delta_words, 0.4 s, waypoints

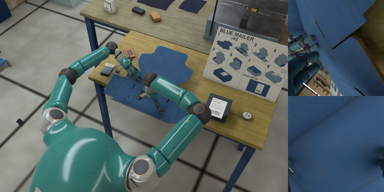R 28 1162 942, 3 97 24, -54 -19 82, 126, tips 0 -86 140, 12 81 143, -12 82 142. L -35 1134 1089, 69 54 -49, 13 57 81, 58, tips 0 38 145, 12 -37 146, -12 -37 146. Base. Camera 1976, -1 77 64, 100 1 0

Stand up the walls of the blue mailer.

R right 2 down 5 away 1 tipaway 0t500503502i500500500m500500500 L right 7 near 3 tipaway 0 open 1t500499500i500500500m500500500 B500500500
